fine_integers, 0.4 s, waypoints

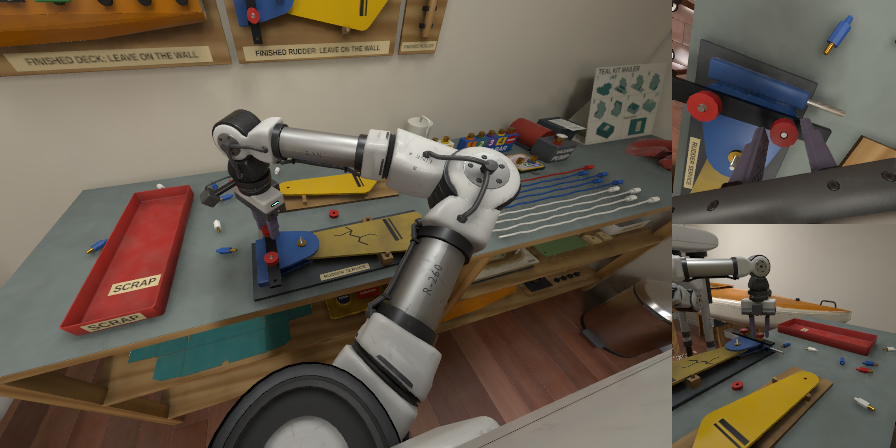R 651 24 87, 1 0 -100, 84 55 1, 38. Base. Camera 248 -23 474, 68 -20 -71, -29 -96 0
65099,2360,8656,14939,27561,109,3778,0,0,0

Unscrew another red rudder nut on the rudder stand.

65055,2409,8639,20491,23787,55,0,-25,41,-2
